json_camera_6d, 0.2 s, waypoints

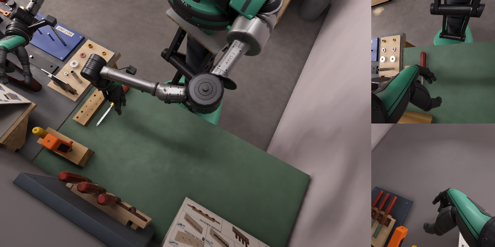R -481 -125 624, 15 98 15, -12 16 -98, 37, tips 15 12 124, 15 82 125, 6 44 74, -10 40 66, -21 39 60. L -246 -62 827, 6 81 58, 10 57 -82, 44, tips 15 -17 124, 24 -77 125, 7 -77 125, -10 -40 66, -21 -39 60. Base. Camera 1732, 4 -33 -94
{"right": {"position": [-0.481, -0.125, 0.624], "rotation": [0.981, -0.129, -0.143, -0.121, 0.164, -0.979], "gripper": 0.037, "thumb": [0.015, 0.012, 0.124], "index": [0.015, 0.082, 0.125], "middle": [0.006, 0.044, 0.074], "ring": [-0.010, 0.040, 0.066], "little": [-0.021, 0.039, 0.060]}, "left": {"position": [-0.246, -0.062, 0.827], "rotation": [0.993, -0.108, 0.041, 0.096, 0.571, -0.815], "gripper": 0.044, "thumb": [0.015, -0.017, 0.124], "index": [0.024, -0.077, 0.125], "middle": [0.007, -0.077, 0.125], "ring": [-0.010, -0.040, 0.066], "little": [-0.021, -0.039, 0.060]}, "base": [0.000, 0.000, 0.000]}

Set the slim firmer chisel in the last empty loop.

{"right": {"position": [-0.481, -0.125, 0.624], "rotation": [0.981, -0.129, -0.143, -0.121, 0.164, -0.979], "gripper": 0.036, "thumb": [0.015, 0.011, 0.124], "index": [0.015, 0.083, 0.125], "middle": [0.006, 0.044, 0.074], "ring": [-0.010, 0.040, 0.066], "little": [-0.021, 0.038, 0.059]}, "left": {"position": [-0.256, -0.093, 0.854], "rotation": [0.928, -0.295, 0.227, 0.368, 0.634, -0.680], "gripper": 0.044, "thumb": [0.015, -0.017, 0.124], "index": [0.024, -0.076, 0.125], "middle": [0.007, -0.076, 0.125], "ring": [-0.010, -0.040, 0.066], "little": [-0.021, -0.039, 0.060]}, "base": [0.000, 0.000, 0.000]}
